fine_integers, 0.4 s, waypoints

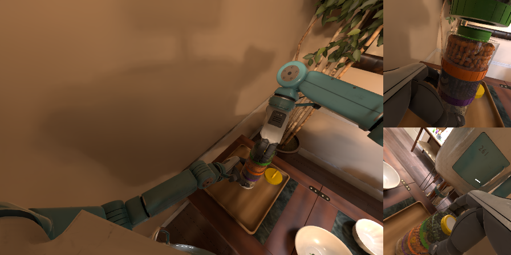R 435 -100 224, -1 0 -100, -97 26 1, 60, tips 16 7 125, 21 83 125, 4 82 125. L 436 -95 51, 0 -79 -62, -100 0 0, 61, tips 15 -10 125, 21 -86 125, 4 -85 125. Base. Camera 101 25 622, 65 22 -72, 31 -95 0
43549,-10013,22444,19082,-24903,-69,6012,1565,741,12451,2109,8309,12533,441,8198,12533,43621,-9542,5055,16783,-16811,8167,6103,1539,-957,12456,2124,-8577,12526,388,-8543,12489,0,0,0

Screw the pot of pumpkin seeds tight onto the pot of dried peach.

43572,-10075,21042,18927,-25145,-9,4484,1767,3931,11956,2085,6305,12232,406,7185,12325,43621,-9547,5035,16793,-16801,8175,4606,1739,-4057,11956,2024,-6477,12326,488,-7443,12389,-11,-5,-1
